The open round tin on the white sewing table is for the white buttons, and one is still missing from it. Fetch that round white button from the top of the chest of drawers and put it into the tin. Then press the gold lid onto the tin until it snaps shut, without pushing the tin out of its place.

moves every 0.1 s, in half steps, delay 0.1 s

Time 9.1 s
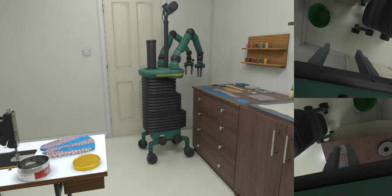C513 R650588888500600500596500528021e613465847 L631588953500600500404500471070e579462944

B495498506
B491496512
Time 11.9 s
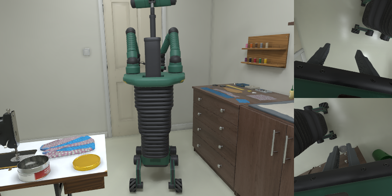C513 R537588846501600500504500600021e564465798 L469588848500600500497500400070e461462796

B459479556
B463481550
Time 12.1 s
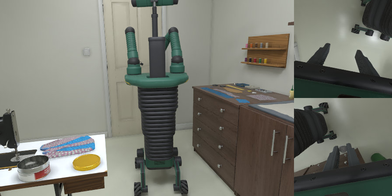C513 R532588837501600500494500600021e564465792 L464588833500600500506500400070e461462780

B468483545
B472485540
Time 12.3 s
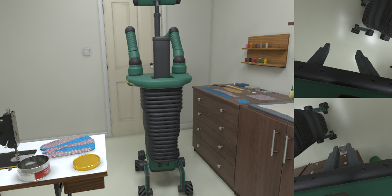C513 R529588831501600500488500599021e564465787 L462588823500600500512500401070e462462767

B476488533
B480490527
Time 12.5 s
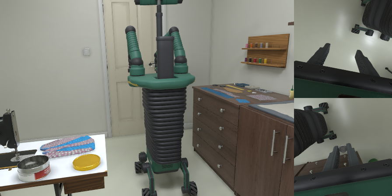C513 R526588824501600500480500598021e564465783 L460588810500600500521500402070e464462757

B485492521
B490495514
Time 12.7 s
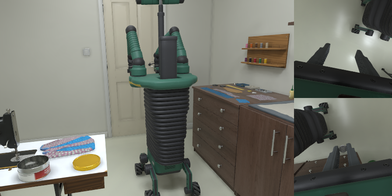C513 R524588820500600500476500597021e564465781 L459588803500600500525500403070e465462750

B494498507
B497501504
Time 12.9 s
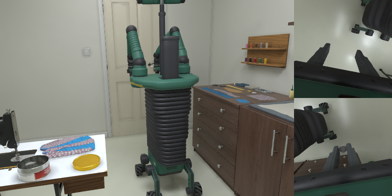C513 R524588817500600500474500596021e564465779 L459588799500600500527500404070e466462747

B496504507
B491509514
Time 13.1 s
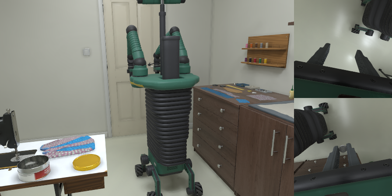C513 R523588817500600500473500596021e564465779 L459588798500600500528500404070e466462745

B486514523
B481518531
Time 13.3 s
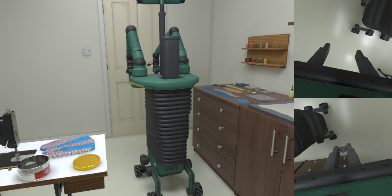C513 R520589815500600499471501596021e561465777 L456588795500600500530500405070e465462742

B476522539
B471525546
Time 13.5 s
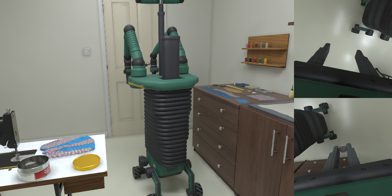C513 R513588809500600500466500594021e556465773 L449588785500600500534500406070e461462733

B467529552
B463532558
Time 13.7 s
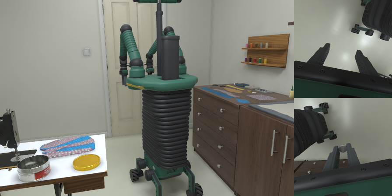C513 R502588799500600500460500591021e547465767 L440588772500600500541500409070e455462720

B459535564
B456537569
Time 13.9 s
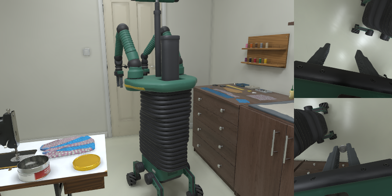C513 R489588786500600500451501587021e538465758 L430588753500600500549500413070e450462703

B453539573
B451540576
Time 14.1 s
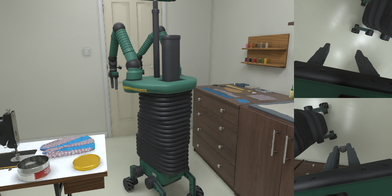C513 R479588774501600500445501583021e527465747 L423588736500600500556500417070e446462683

B450542578
B449543579
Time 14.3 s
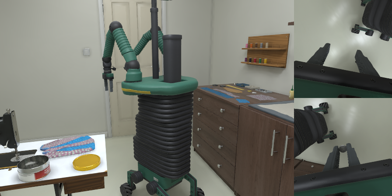C513 R464588749501600500433501574021e517465733 L414588703500600500567500426070e444462660

B448543580
B448542580
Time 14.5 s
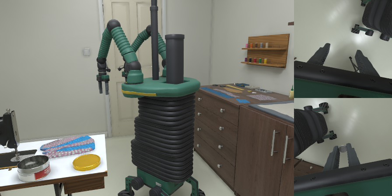C513 R453588726501600500424501566021e508465717 L409588675500600500576500435070e445462635

B449542579
B450541578
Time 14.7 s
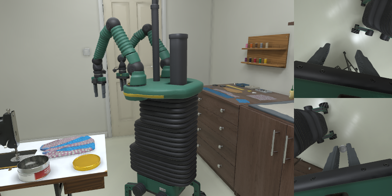C513 R446588702501600500417501555021e502465700 L408588645500600500583500445070e449462611

B452540575
B454538571
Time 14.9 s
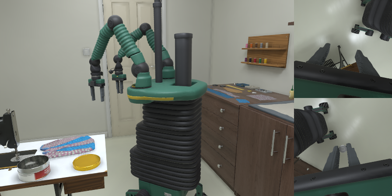C513 R442588678501600501411500545021e497465683 L411588617500600500590500455070e456462588

B457536567
B461534562
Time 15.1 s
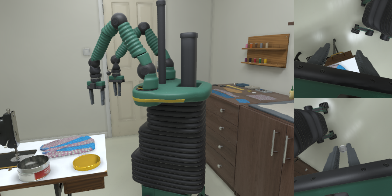C513 R440588655501600501406500535021e495465667 L417588592500600501594500466070e465462568

B464531556
B468528550
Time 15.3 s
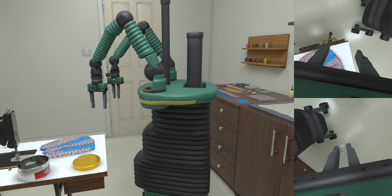C513 R442588635500600501403500525021e495465652 L425588570500600501597500475070e474462551

B473524544
B478520537
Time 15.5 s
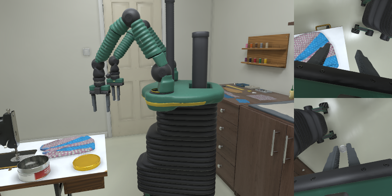C513 R444588620500600501402500517021e496465641 L432588553500600501599500483070e483462538

B482516529
B487512521
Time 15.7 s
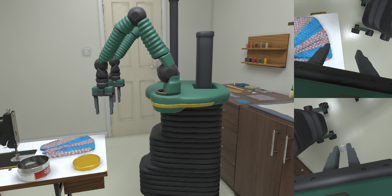C513 R446588608500600501401500511021e497465632 L439588541500600501599500489070e490462529

B492507513
hold
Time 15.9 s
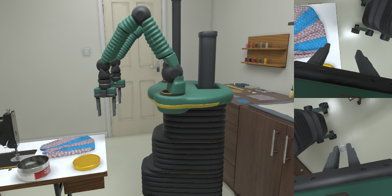C513 R448588601500600501400500508021e497465627 L443588534500600500600500492070e495462524

hold
hold
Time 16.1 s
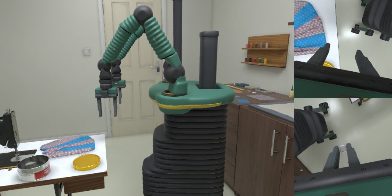C513 R449588600500600501400500507021e498465626 L444588532500600500600500493070e496462523

hold
hold
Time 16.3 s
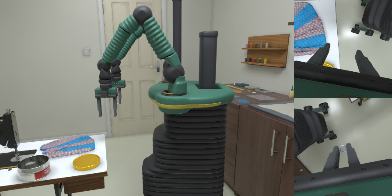C513 R448588601500600500400500507021e498465626 L444588533500600500600500493070e496462523

hold
hold
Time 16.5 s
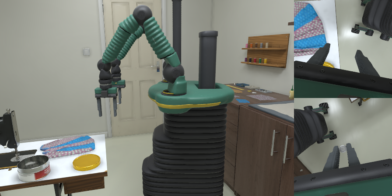C513 R448588600500600500400500507021e498465626 L444588533500600500600500493070e496462523

hold
hold
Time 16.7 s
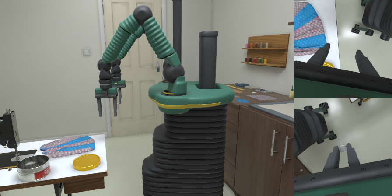C513 R448588600500600500400500507021e498465626 L444588533500600500600500493070e496462523

hold
hold
B501502501
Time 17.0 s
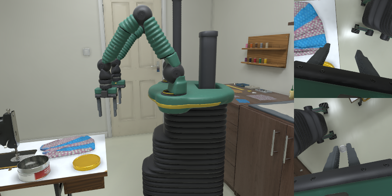C513 R448588600500600500400500507021e498465626 L444588533500600500600500493070e496462523

B502510505
B505520510
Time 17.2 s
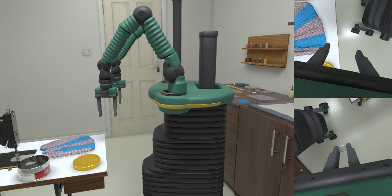C513 R448588600500600500400500507021e497465626 L444588533500600500600500493070e496462522

B508530515
B510539520
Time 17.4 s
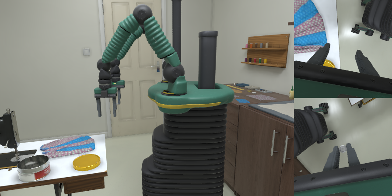C513 R447588596500600499400500506021e495465621 L443587529500600499600500495070e495462518

B511548524
B513554527
